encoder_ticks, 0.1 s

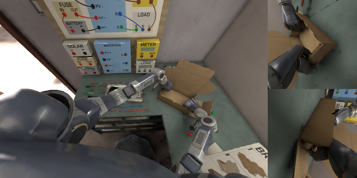R joints 1 2 21 89 50 -46 -128, 543 -285 27, 74 -37 -56, 43 90 -2, 0, tips 10 39 123, 17 50 125, 6 45 63, -10 43 56, -22 42 51. L joints -7 48 -37 49 44 -60 -85, 603 -60 33, 49 9 -87, 20 96 21, 12, tips 14 -34 123, 19 -62 125, 4 -61 124, -12 -58 122, -28 -59 109. Torso joints 616. Base. Head 20 55. Camera 96 28 666, 53 20 -82, 35 -94 0
2058,2068,2290,3055,2612,1526,586,0,10,39,123,17,50,125,6,45,63,-10,43,56,-22,42,51,1970,2595,1631,2602,2552,1363,1084,12,14,-34,123,19,-62,125,4,-61,124,-12,-58,122,-28,-59,109,616,0,0,2048,2281,2679

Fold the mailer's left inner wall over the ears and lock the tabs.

2055,2044,2287,3016,2702,1585,488,0,20,76,104,25,16,102,6,45,63,-11,43,56,-22,42,51,2006,2538,1656,2649,2606,1416,1001,0,20,-59,113,21,-46,120,4,-55,122,-12,-58,122,-28,-60,109,614,0,0,2048,2280,2679
